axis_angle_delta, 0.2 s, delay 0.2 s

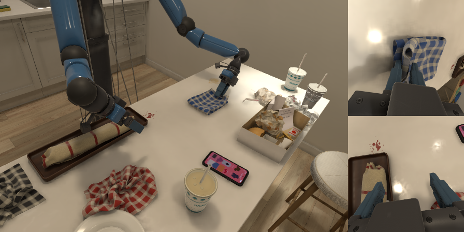R 563 -285 1042, 7 62 -78, 100 -1 9, 94. L 603 248 947, 0 -62 -78, -14 -78 62, 20. Base. Camera 1043 -650 1560, -49 61 -63, 73 67 9

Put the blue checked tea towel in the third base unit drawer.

right position: 0.0 0.0 0.0
left position: 0.0 0.2 0.0; rotation: 0.83 -0.54 -0.11 0.1
base: 0.0 0.0 0.0
